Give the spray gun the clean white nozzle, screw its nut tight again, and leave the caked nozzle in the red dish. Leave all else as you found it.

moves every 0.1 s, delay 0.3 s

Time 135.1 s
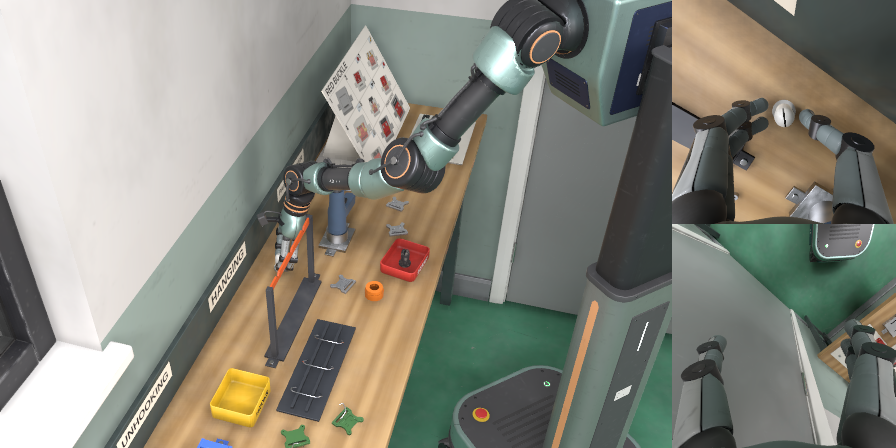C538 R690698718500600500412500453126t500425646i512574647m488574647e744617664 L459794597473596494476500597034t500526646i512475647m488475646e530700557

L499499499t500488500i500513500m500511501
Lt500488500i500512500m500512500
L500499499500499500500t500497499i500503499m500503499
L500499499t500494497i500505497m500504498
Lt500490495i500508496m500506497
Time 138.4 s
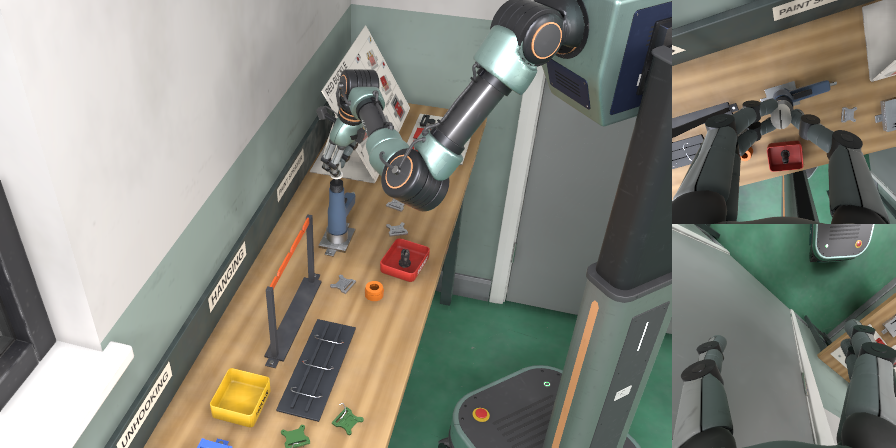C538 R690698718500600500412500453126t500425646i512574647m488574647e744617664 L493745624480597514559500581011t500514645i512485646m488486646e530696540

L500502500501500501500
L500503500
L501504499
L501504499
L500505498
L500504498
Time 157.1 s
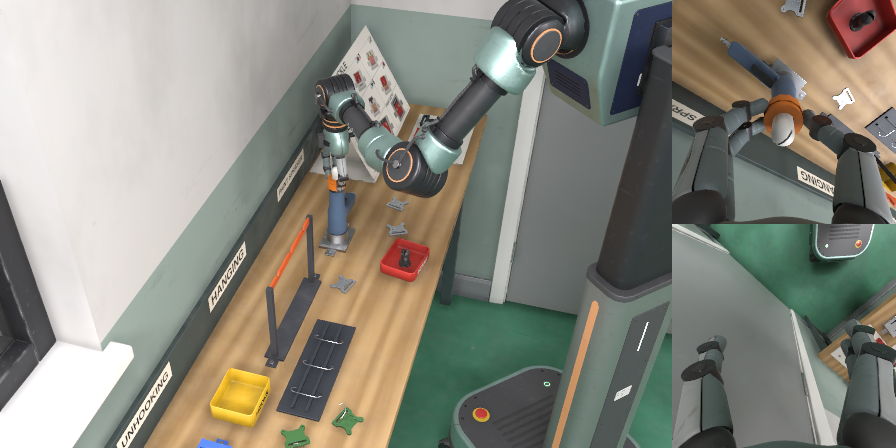C538 R690698718500600500412500453126t500425646i512574647m488574647e744617664 L492755623500600500511500401034t500527645i512475646m488475646e531700554

L500499499500556500500
L500499499500556500500
L500499499500556500500
L500499499500557500500
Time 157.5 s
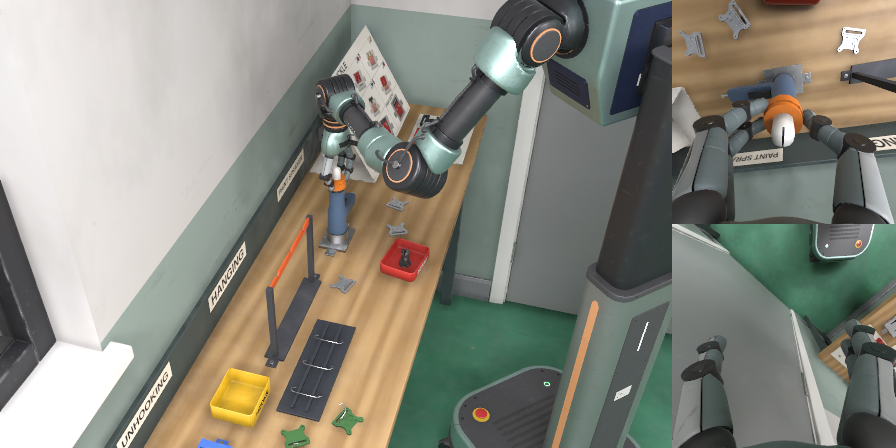C538 R690698718500600500412500453126t500425646i512574647m488574647e744617664 L492755623500600500435500424034t500526645i512475646m488475646e531700554

L500499499500556501500
L500499499500556501500
L500499499500556500500
L500499499500556500500
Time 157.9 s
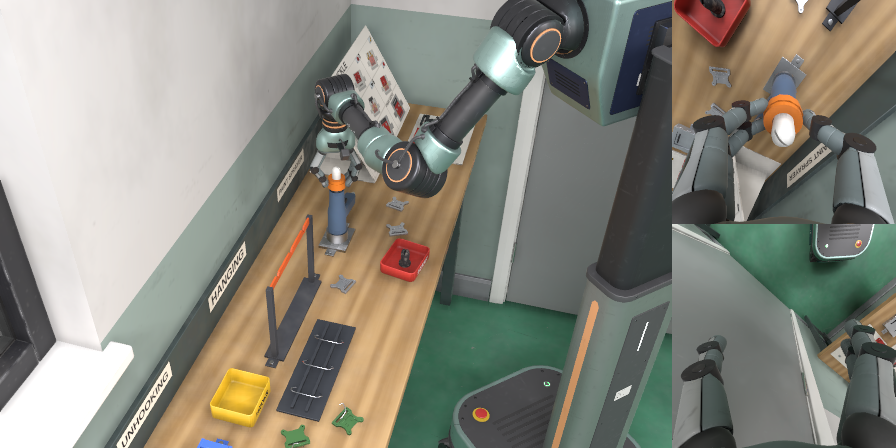C538 R690698718500600500412500453126t500425646i512574647m488574647e744617664 L492755623500600500400500496034t500526645i512475646m488475646e531700554

L501499499500552500500
L501499498500534500500
L500499498501513500500
hold
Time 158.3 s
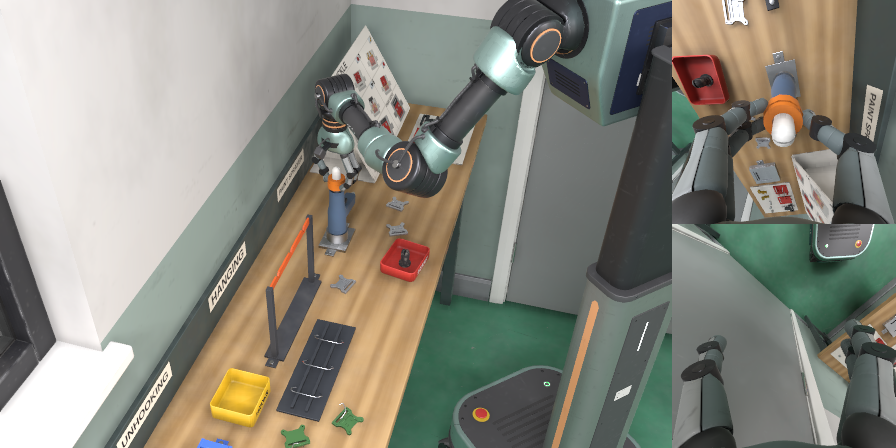C538 R690698718500600500412500453126t500425646i512574647m488574647e744617664 L492755624500600500427500568034t500527645i512475646m488475646e531700554

hold
Lt500483495i500512497m500512497
L500499499500498500500t500494499i500504499m500504499
L501499499500496500500t500501500i500499500m500499500
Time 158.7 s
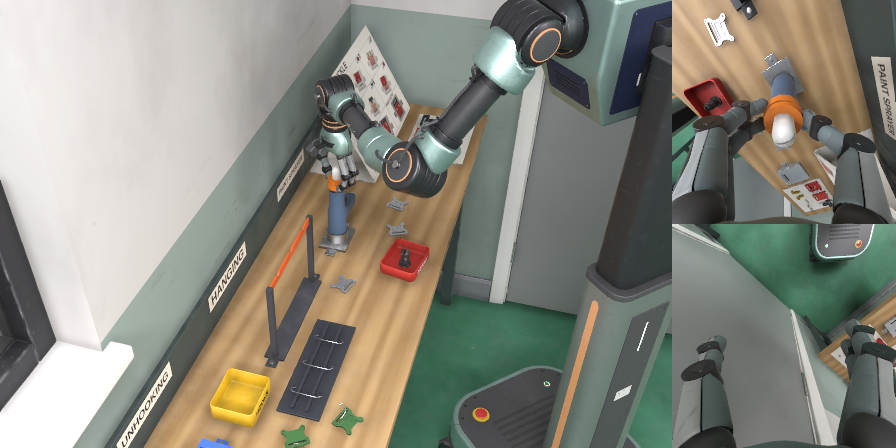C538 R690698718500600500412500453126t500425646i512574647m488574647e744617664 L492755624500600501435500576034t500527645i512475646m488475646e531700554

L501499499500490500500t500502500i500498500m500498500
L500499499500472500500t500503500i500497500m500497500
L500499499500454500500t500503500i500496500m500496500
L500499499500445500500t500505500i500494500m500495500
L500499499500444500500t500503500m500496500
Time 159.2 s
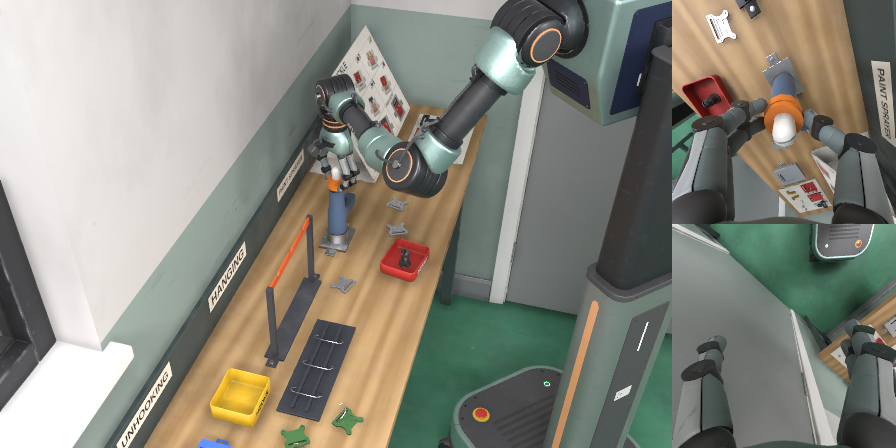C538 R690698718500600500412500453126t500425646i512574647m488574647e744617664 L492755623500600500426500568039t500530645i512473646m488473646e531700554

L500499499500443500500m500497500
L500500499500442500500
L500500499500442500500
L500499498500442500500
